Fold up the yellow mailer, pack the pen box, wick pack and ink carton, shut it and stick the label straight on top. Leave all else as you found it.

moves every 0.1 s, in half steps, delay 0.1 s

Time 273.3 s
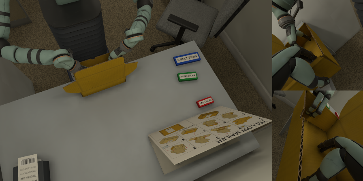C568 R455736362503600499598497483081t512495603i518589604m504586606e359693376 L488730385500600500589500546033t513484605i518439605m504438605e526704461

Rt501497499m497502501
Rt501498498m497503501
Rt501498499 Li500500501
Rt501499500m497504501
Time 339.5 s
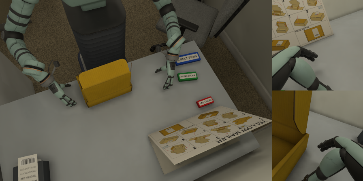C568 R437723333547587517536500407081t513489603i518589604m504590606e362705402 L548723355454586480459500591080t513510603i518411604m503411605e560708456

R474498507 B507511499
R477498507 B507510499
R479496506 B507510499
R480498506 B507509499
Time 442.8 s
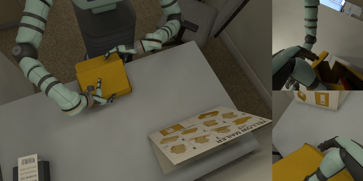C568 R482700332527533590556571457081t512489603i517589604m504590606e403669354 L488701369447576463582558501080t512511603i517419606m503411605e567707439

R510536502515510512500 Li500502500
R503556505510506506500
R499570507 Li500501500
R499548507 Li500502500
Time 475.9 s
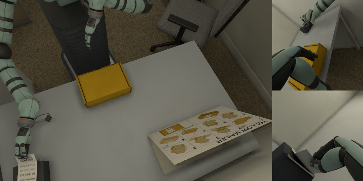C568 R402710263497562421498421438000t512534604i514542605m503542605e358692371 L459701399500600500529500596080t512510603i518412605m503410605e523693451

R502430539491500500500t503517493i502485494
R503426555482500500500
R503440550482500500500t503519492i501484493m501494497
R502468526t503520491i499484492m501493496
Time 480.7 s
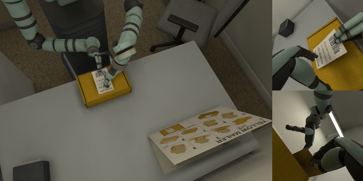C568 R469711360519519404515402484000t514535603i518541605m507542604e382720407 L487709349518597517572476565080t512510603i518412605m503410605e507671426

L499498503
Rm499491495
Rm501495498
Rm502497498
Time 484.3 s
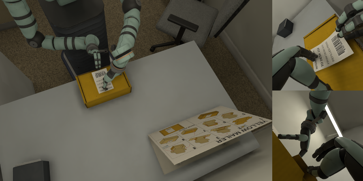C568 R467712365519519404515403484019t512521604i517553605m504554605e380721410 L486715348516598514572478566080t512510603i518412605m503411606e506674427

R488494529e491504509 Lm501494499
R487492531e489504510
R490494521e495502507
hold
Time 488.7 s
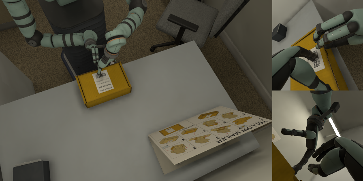C568 R465711371519519404515403484016t513525604i517553605m504554605e378722412 L478716367517597515572477566080t512510603i518412605m503411605e515687438

R481488498t500494500i500507500m500506500 L507486505
R452474493t500488500i500513500m500512500 L518456509
R432464490t500484500i500517500m500515500 L535438516
R426462486t500482500i500518500m500517500 L557446527
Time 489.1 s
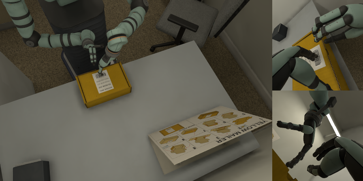C568 R458708369519520404515403483032t513517604i517562606m504562605e369722410 L481710368517597516572476566080t512510603i518412605m504410605e519683439

R426466478497498499500t500481500i500517500m500518500e426480478 L571458533e546484528
R426470470498496501500t500481499i500515500m500519500e423474472 L576464535e543486532
R429472467500496500500t500486499i500510499m500514500e425468476 L576464535e544482534
R428472465499496498500i500507499e425464480 L575464533
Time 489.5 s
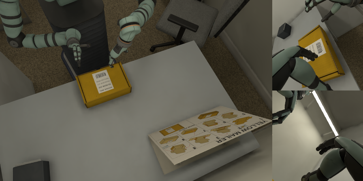C568 R442701363522520404516403484077t513494604i518584606m503584606e351716405 L497701375517597516572476566080t512510603i518412605m504410605e530679446

R428470465499496498500i500504499e426460482 L575462533
R427472468498496501500e425454485 L575462536
R445478476498498501500e445462490 L558470529
R475486490 L527486513
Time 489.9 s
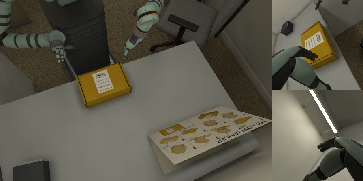C568 R427695356526519405517403485081t512490603i518589604m503589606e336706401 L513694382517597516572476566080t512510603i518412605m504410605e538674454

hold
hold
hold
hold
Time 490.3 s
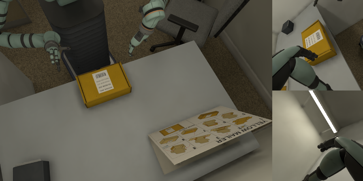C568 R425694355525519405517403485081t512490603i518589604m503589606e335706401 L515693383517597517572476565080t512510603i518412605m504410605e538674454

hold
R500496504 L499496503
hold
hold
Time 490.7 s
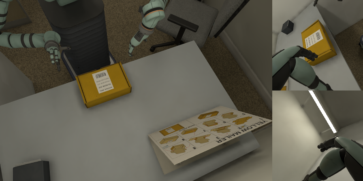C568 R425694355525519405516403485081t512490603i518589604m503589606e335706401 L515693383517597517572476565080t512510603i518412605m504410605e538674454

R499498503
hold
hold
hold
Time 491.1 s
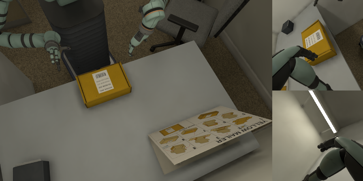C568 R425694355525519405516403485081t512490603i518589604m503589606e335706401 L515693383517597517572476565080t512510603i518412605m504410605e538674454

hold
hold
hold
hold
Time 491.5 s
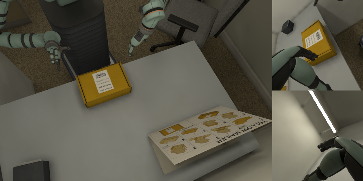C568 R425694355525519405516403485081t512490603i518589604m503589606e335706401 L515693383517597517572476565080t512510603i518412605m504410605e538674454

done
